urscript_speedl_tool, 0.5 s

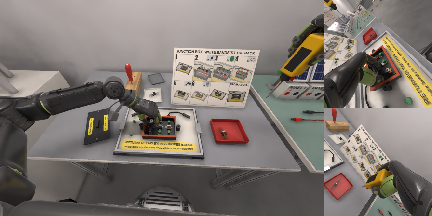R 405 148 328, 0 100 0, -28 0 96, 36, tips 16 21 124, 21 72 126, 4 72 125, -13 67 121, -28 67 109. L -52 438 292, 3 100 1, -100 3 4, 12, tips 15 -33 124, 24 -60 125, 6 -60 125, -10 -42 56, -22 -42 51. Base. Head 4 48. Camera 479, 0 75 66, 100 0 0

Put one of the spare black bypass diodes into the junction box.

speedl(in_tool([0.000, 0.000, 0.000, 0.00, 0.00, 0.00]), a=5) # right
rq_move(199) # right
set_thumb([0.000, 0.000, 0.000]) # right
set_index([0.000, 0.000, 0.000]) # right
set_middle([0.000, 0.000, 0.000]) # right
set_ring([0.000, 0.000, 0.000]) # right
set_little([0.000, 0.000, 0.000]) # right
speedl(in_tool([0.001, 0.001, 0.014, 0.00, 0.00, -0.06]), a=5) # left
rq_move(255) # left
set_thumb([0.000, 0.000, 0.000]) # left
set_index([0.000, 0.000, 0.000]) # left
set_middle([0.000, 0.000, 0.000]) # left
set_ring([0.000, 0.000, 0.000]) # left
set_little([0.000, 0.000, 0.000]) # left
set_base([0.000, 0.000, 0.000])
set_head([0.00, 0.00])
